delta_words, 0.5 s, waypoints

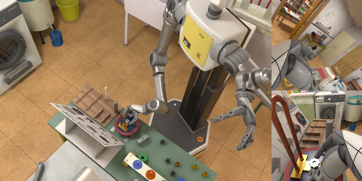R -13 1492 765, -42 80 -43, -70 1 71, 15, tips 15 27 133, 17 70 135, 7 47 70, -11 45 62. L 346 847 393, -81 22 -55, -57 -5 82, 104, tips 9 10 133, 25 -112 135, 6 -113 135, -11 -113 131. Base. Camera 2363, 2 83 55, 100 -3 0

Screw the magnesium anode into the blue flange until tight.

R right 0 open 23t497487501i499517500m500500510r500498508 L right 0 tipaway 0 B500500500
